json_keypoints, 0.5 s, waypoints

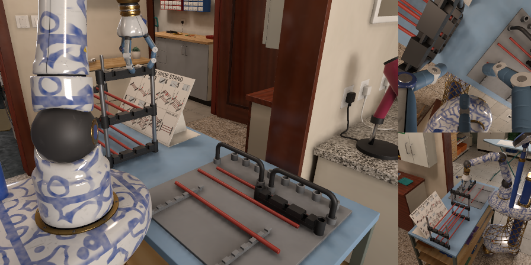R 398 308 1174, 8 1 -100, 11 -99 0, 61, tips 0 -39 147, 33 20 147, -33 19 147. Base. Camera -104 -541 1366, 62 68 -40, 75 -67 2
{"arm": {"points": [387.9, 306.9, 1293.4, 393.3, 348.0, 1173.7, 402.6, 267.1, 1174.0], "thumb": [0.0, -38.7, 146.6], "index": [33.5, 19.6, 146.6], "middle": [-33.5, 19.3, 146.7]}, "base": [0.0, 0.0, 0.000]}

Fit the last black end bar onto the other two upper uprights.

{"arm": {"points": [438.2, 152.5, 1198.0, 425.6, 174.4, 1073.7, 475.7, 110.3, 1084.5], "thumb": [0.0, -38.8, 146.6], "index": [33.7, 19.7, 146.5], "middle": [-34.0, 20.0, 146.7]}, "base": [0.0, 0.1, 0.000]}
